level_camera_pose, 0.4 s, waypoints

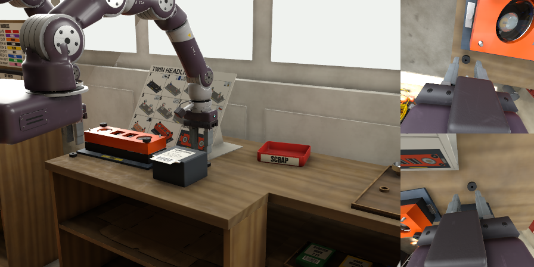R -2 411 1292, 1 100 1, 85 0 -53, 38. L -425 411 1407, 1 100 2, 82 0 -57, 38. Base. Camera 470, 0 27 96, 100 1 0
R500603573501600501585500447038 L394603602501600502582500443038 B500500500

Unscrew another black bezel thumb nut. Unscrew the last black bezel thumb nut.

R469586576500600501592500460038 L408582620501600501581500441038
